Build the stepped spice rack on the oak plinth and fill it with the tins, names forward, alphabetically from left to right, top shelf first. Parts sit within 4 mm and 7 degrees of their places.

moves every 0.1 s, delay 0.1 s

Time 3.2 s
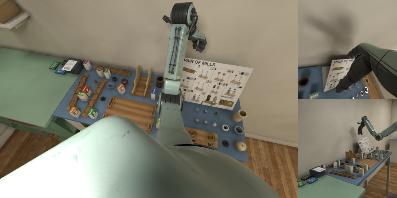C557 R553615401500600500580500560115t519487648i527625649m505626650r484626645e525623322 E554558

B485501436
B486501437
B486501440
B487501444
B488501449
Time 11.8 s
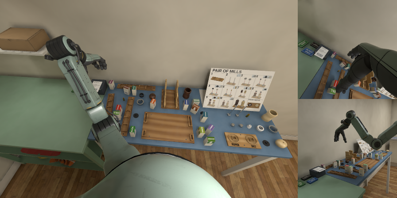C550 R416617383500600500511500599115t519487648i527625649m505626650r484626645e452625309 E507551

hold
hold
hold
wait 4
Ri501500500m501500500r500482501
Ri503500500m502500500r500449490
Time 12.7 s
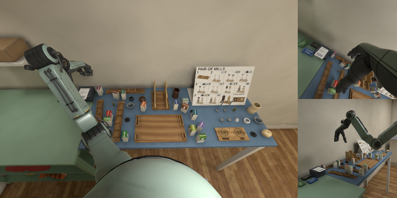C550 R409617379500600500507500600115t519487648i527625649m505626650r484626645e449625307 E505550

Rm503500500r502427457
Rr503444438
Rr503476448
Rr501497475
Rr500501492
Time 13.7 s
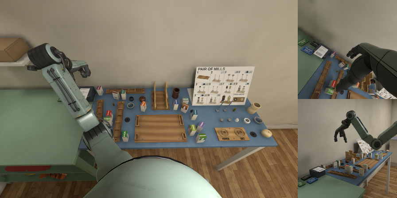C550 R414617381504600501498499600106t520493649i531616650m508620650r486549580e453626308 E505550

R534511512501484492500t500511500i500490500m500489500
R537512514502483492500t500510500i500490500m500489500
R541514514503484492500t500510500i500490500m500489500
R545515515503484493500t500511500i500489500m500489500
R547515516503485493500t500511500i500489500m500489500
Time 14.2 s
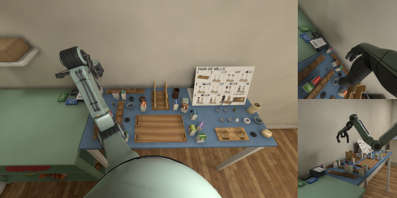C550 R433623388517598508471498596076t520508649i531601650m508604650r486549580e464633310 E505550

R547516517503485494500t500510500i500489500m500489500
R547517517504485494500t500510500i500495500m500490500
R547516516504486494500t500508500i500496500m500495500
R547516516504486494500t500502500m500497500
R547517517504486495500t500498500i500499500
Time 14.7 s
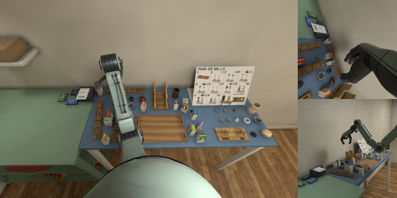C550 R462632399526594522441497581045t520524649i531587650m508588650r486549580e486642309 E505550

R547517517504487495500t500503499i500498499m500497499r500500499
R548517516505487495500t500501500i500500499m500499500r500499500
R548517516505486495500i500499500
R547518516505485495500t500504500i500498500m500498500r500500499
R547518517506485496500t500501500i500501501m500501500r500501500
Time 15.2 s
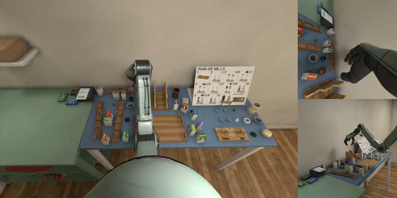C550 R488642409527589537422498562043t520524649i531586650m508586650r486548580e503645307 E505550

R548518517506485496500m500501500
R547518516507484496500r500500501
R546518515507484496500
R543519514507484496500
R539519513507483496500
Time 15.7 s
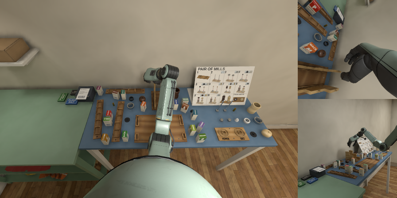C550 R514652419519582555406498535042t520526649i531587650m508587650r486548580e518643308 E505550

R535518512507483497500
R532518511508484498500
R529522509507485498500
R526525508506485498500
R516525505504490499500
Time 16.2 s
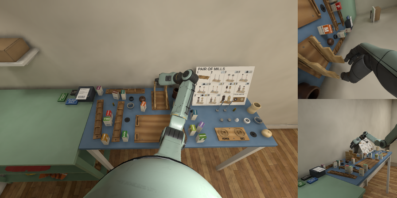C550 R530662426504573568400499507042t520525649i531587650m508587650r486548580e528638311 E505550

R506523502502496499500
R501515500
hold
hold
R500500500
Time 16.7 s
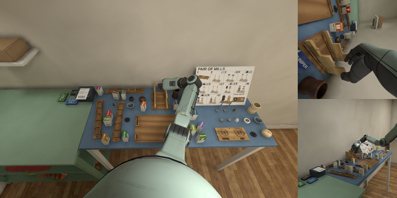C550 R534671427499570571400500498042t520525649i531587650m508587650r486548580e532635313 E505550

hold
hold
hold
R500501502t500503500i500496500m500497500
R500505504500500501500t500505500i500494500m500495500
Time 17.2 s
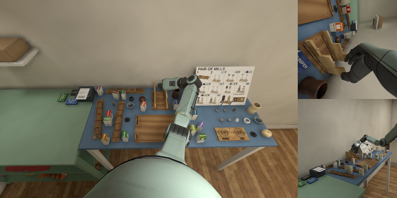C550 R534672428499571571400501498041t520526649i531586650m508586650r486548580e532635313 E505550

R500511503i500494500
R500518501t500504500i500494500m500495500
R500524500t500504500i500494500m500495500
R500527500t500504500i500494500m500495500
R500525500t500504500i500493500m500495500
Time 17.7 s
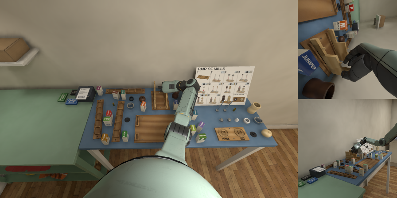C550 R534681429498571571400500498027t520532649i531577650m508579650r486548580e532634314 E505550

R500522500t500504500i500493500m500495500
R500515500t499504500i500493499m500495500
R500509499t499504500m500495500
R500504499t500505500m500495500
Rt500505500i500499500m500495500
